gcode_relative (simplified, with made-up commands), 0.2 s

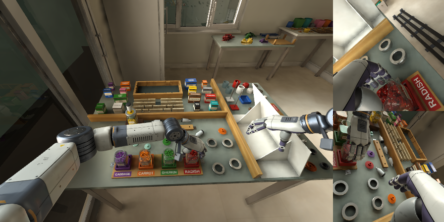R 400 -400 243, 0 0 -100, 71 71 0, 96, tips 15 -12 123, 21 106 124, 4 106 125, -13 107 122, -28 104 102. L 421 -141 83, 0 0 -100, 2 100 0, 69, tips 15 -5 124, 22 -89 126, 3 -89 126, -13 -89 122, -26 -87 110. Base. Camera 130 -3 699, 70 -3 -72, -4 -100 0

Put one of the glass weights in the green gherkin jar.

T2 G91 G1 X-0.1 Y0.0 Z15.5 A0.0 B0.0 C0.0 S68.9
